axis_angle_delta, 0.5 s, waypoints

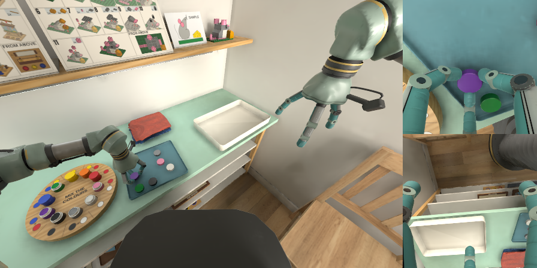R 423 -306 1113, 0 0 -100, 0 100 0, 142, tips 0 -82 147, 71 41 147, -71 41 147. L 442 301 804, 0 0 -100, 48 -88 0, 31, tips 0 22 145, 20 -10 145, -22 -13 146. Base. Camera 108 -1 1382, 72 -1 -69, -1 -100 0

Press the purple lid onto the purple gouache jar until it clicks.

right position: -0.1 0.0 0.0
left position: -4.4 7.3 5.7; rotation: 0.00 -0.04 1.00 5.7; gripper: 1.6; thumb: 0.0 -1.4 -0.6; index: -1.7 0.8 -0.9; middle: 1.9 1.2 -1.0
base: 0.0 0.0 0.0
